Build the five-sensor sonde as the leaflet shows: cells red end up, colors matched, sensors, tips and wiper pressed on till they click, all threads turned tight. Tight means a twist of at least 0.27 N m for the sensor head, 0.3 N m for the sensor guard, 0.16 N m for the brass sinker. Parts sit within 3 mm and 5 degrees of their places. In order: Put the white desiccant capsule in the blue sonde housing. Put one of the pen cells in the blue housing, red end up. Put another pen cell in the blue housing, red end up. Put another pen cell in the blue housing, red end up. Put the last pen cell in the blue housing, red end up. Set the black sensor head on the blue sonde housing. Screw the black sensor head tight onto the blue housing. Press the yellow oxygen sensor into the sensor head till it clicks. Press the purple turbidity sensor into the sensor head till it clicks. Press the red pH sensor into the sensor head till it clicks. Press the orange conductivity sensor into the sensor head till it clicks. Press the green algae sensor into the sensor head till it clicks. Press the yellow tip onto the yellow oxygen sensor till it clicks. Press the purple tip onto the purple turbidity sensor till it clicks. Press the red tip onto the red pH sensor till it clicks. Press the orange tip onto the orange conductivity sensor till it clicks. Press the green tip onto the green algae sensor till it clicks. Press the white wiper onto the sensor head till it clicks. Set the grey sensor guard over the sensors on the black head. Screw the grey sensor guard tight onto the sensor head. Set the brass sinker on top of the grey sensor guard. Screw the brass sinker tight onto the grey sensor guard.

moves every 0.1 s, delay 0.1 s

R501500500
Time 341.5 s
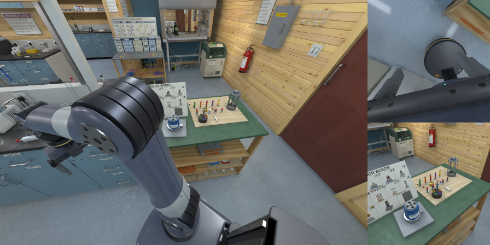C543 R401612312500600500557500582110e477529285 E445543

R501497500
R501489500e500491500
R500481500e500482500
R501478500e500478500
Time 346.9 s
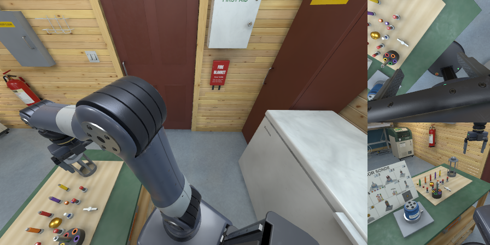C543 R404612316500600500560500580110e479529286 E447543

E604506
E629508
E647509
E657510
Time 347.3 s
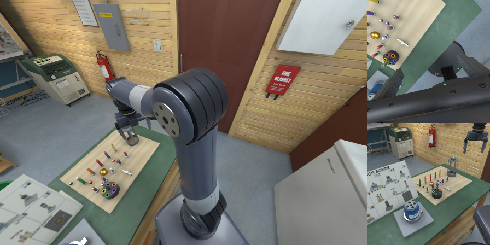C545 R453611349500600500589500545110e506529289 E473545

E659510
E650509
E635508
E611507
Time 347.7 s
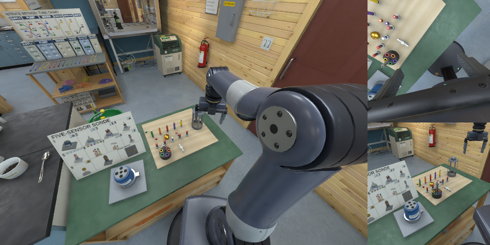C547 R539610352500600500598500479110e542528271 E512547

E580505
E547503
hold
hold
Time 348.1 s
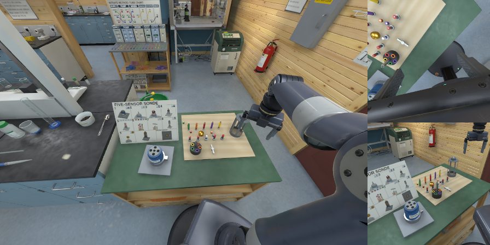C548 R578610332500600500585500448110e554527255 E532548

hold
hold
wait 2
R493510508500497500460
R485521518500493500460
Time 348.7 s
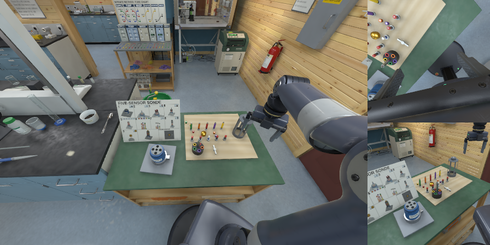C548 R579610331500600500584500446110e554527254 E533549

R479529525500490500460
R477532528500489500460
R476533529500489500460
R477533529501489500460
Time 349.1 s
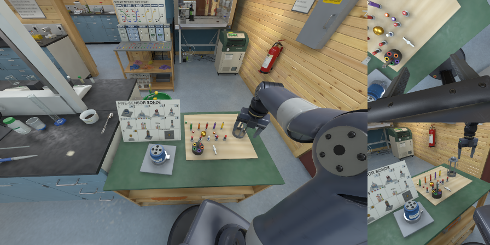C548 R571622341500600500591500458080e555531265 E533549

R477533529501489500460
R476534529500489501466
R476534529500489501500
R476534529501489500500
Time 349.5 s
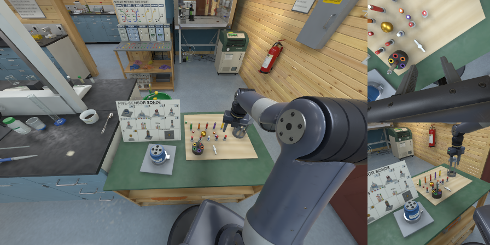C548 R560637354500600499596500474044e553538281 E533549

R476533529501489500500
R476533529501489500500
R478535527501489500500
R481535523501489500500
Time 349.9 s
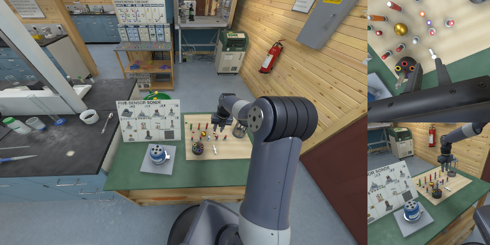C548 R549652367500600499600500490028e549549296 E533549

R487533515501492501500
R494527507501495501500
R498516503
R499505500
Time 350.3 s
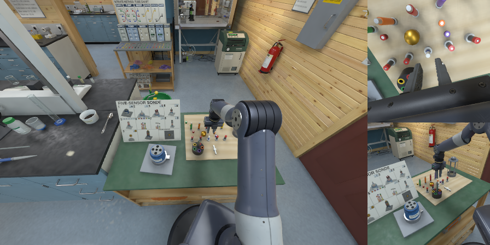C548 R543666375500600500600500503028e546560305 E533549

R500500498500500500500
hold
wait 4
R501498498
hold
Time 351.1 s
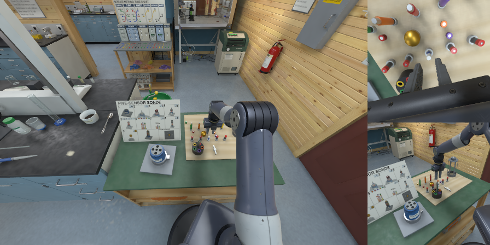C548 R543668375500600500600500503028e546560306 E533549

hold
hold
R500511499
R500523498
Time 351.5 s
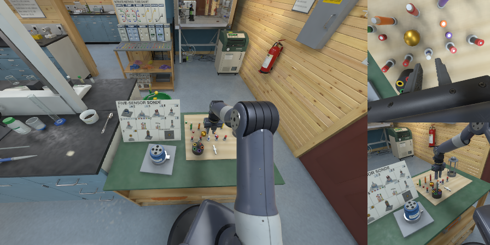C548 R543668375500600500600500503028e546560306 E533549

R500527498
R500523499
R500514499
hold
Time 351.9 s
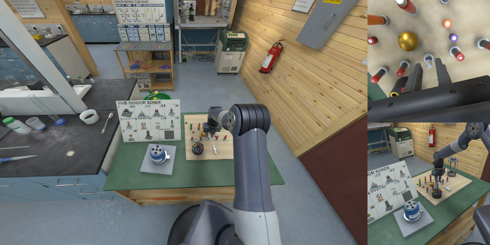C548 R543679374500600499600500503028e546566310 E533549

hold
R501499499500500500472
hold
hold
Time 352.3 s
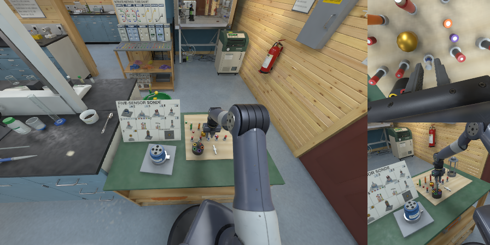C548 R543680375500600499600500503020e546566310 E533549

R500499499
hold
hold
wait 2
R498487498
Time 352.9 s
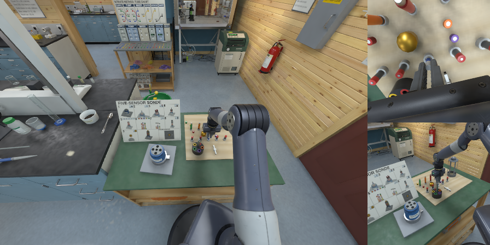C548 R543680375500600499600500503011e546567310 E533549

R494476497
R481472491501499500500
R467474485500498500500
R458476482500497500500
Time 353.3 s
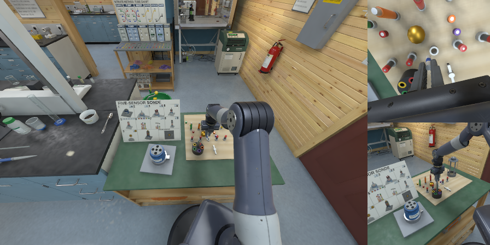C548 R537671372500600500600500504011e544561306 E533549

R455480481500497500500
R453481480500498500500
R453482479500498500500
R453482480500498500500
